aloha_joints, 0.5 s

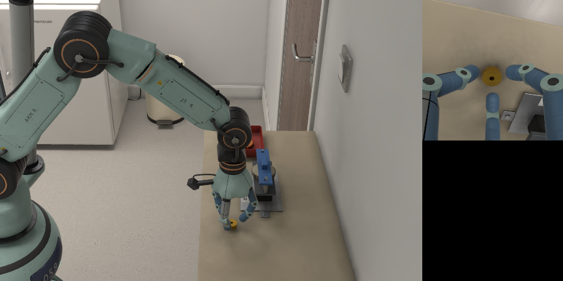R joints -14 23 97 -3 49 -68, 472 124 30, 0 0 -100, 11 99 0, 38, tips 0 -27 147, 23 13 147, -23 13 146. Torso joints 202. Base. Camera 657 -823 890, -20 81 -55, 97 24 0
[-0.250, 0.405, 1.701, -0.055, 0.861, -1.180, 0.26, 0.000, -0.027, 0.147, 0.023, 0.013, 0.147, -0.023, 0.013, 0.146, 0.202, 0.000, 0.000, 0.000]

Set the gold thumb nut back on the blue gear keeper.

[-0.248, 0.426, 1.707, -0.057, 0.831, -1.180, 0.15, 0.000, -0.023, 0.146, 0.018, 0.011, 0.146, -0.018, 0.011, 0.146, 0.202, 0.000, 0.000, 0.000]
